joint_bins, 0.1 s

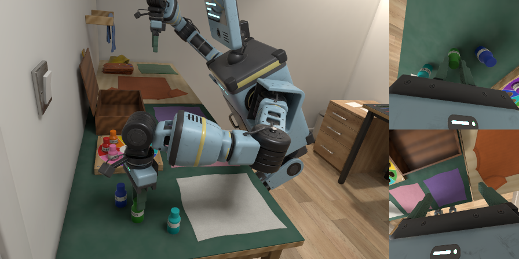R joints 161 43 -88 92 -61 115 -124, 468 -249 321, 0 0 -100, 0 -100 0, 110. L joints 127 68 -87 79 -90 96 -150, 541 522 63, 0 0 -100, 34 -94 0, 26. Torso joints 294. Base. Camera 547 1063 551, -21 -87 -44, -98 19 11

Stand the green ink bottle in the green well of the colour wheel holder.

128 128 128 128 128 128 128 255 128 128 128 128 128 128 128 54 128 128 128 128
